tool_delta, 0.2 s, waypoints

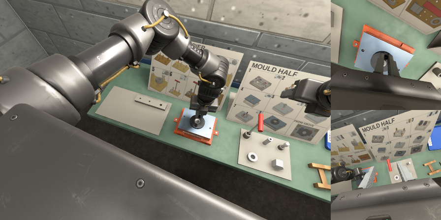R 374 366 265, 21 82 53, 93 0 -37, 60. L 161 656 377, 0 100 1, 99 0 -15, 12. Base. Head 25 58. Camera 730, 0 85 53, 100 0 0

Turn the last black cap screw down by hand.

R500500500 L499500500500500554488 B500500500 E499500
